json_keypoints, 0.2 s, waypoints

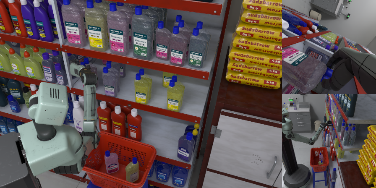R 396 703 1267, 61 75 -24, -77 63 0, 52, tips 19 20 149, 27 91 150, 5 92 150, -17 92 146. Base. Camera -6 -753 2247, 38 67 -64, 87 -50 0
{"arm": {"points": [322.2, 612.5, 1295.5, 424.0, 679.9, 1266.9, 367.9, 725.6, 1266.8], "thumb": [19.4, 20.2, 148.6], "index": [27.0, 91.5, 150.1], "middle": [5.2, 91.9, 149.7], "ring": [-16.8, 92.1, 145.7]}, "base": [0.0, 0.0, 0.000]}

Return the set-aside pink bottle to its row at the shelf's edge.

{"arm": {"points": [316.4, 608.1, 1298.6, 418.6, 674.9, 1269.7, 362.2, 721.2, 1269.5], "thumb": [19.4, 20.3, 148.6], "index": [27.0, 92.1, 150.4], "middle": [5.3, 92.9, 149.9], "ring": [-16.7, 92.2, 145.6]}, "base": [0.2, 0.0, 0.000]}
